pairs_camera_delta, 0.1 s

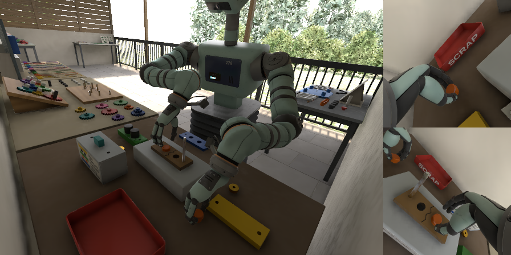R -82 41 587, -7 89 44, -71 27 -65, 37, tips 13 15 105, 20 64 105, 6 65 105. L 14 199 424, -8 89 44, 70 -26 66, 20, tips 13 -22 104, 20 -54 106, 5 -55 105. Base. Camera 1185, 7 -89 -44

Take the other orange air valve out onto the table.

R: position x=-1 y=+13 z=+7 rotation rx=+0.0 ry=-0.3 rz=+0.1 grip=-6 thumb thumb_x=+0 thumb_y=+4 thumb_z=+0 index index_x=+0 index_y=-4 index_z=+0 middle middle_x=+0 middle_y=-4 middle_z=+0 | L: position x=+0 y=+7 z=+3 rotation rx=+0.9 ry=-0.6 rz=+1.3 grip=-15 thumb thumb_x=+2 thumb_y=-16 thumb_z=-5 index index_x=-2 index_y=+10 index_z=-3 middle middle_x=+0 middle_y=+6 middle_z=-2 | base forward=+0 left=+0 turn_left=+0.0
